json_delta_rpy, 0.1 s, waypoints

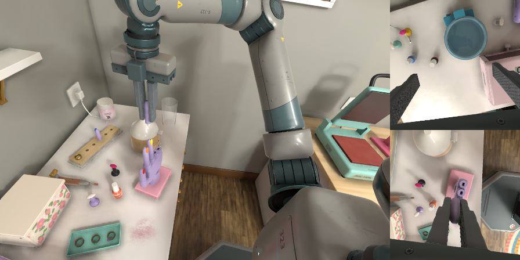R 490 -255 288, 1 -1 -100, -100 4 -1, 15. L 614 389 269, 0 0 -100, 0 -100 0, 128. Base. Camera 326 99 593, 7 -74 -67, -97 -20 12

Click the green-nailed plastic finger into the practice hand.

{"right": {"position": {"x": -18.4, "y": 10.9, "z": -0.7}, "rotation": {"roll": 0.3, "pitch": 0.5, "yaw": -5.1}, "grip": 0.00}, "left": {"position": {"x": 0.6, "y": 0.2, "z": -0.5}, "rotation": {"roll": 0.0, "pitch": -0.1, "yaw": 0.0}}, "base": {"forward": 0.0, "left": -0.1, "turn_left": 0.0}}
